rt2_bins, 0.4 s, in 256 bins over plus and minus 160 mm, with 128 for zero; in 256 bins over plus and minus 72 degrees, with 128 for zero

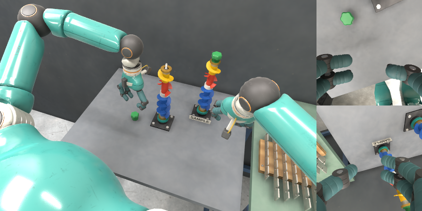R 486 -220 280, 46 20 -87, -10 98 17, 33, tips 0 -25 145, 12 25 147, -12 24 146. L 445 110 187, -2 1 -100, -21 -98 -1, 41, tips 0 30 130, 12 -29 131, -12 -28 131. Base. Camera 16 -261 763, 59 36 -72, 55 -84 3

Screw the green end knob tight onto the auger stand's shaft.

0 128 128 128 128 128 128 189 128 128 128 128 128 128 128 128 128 157 152 66 128 128 137 171 128 128 128 128 128 128 128 128 128 128 128 128
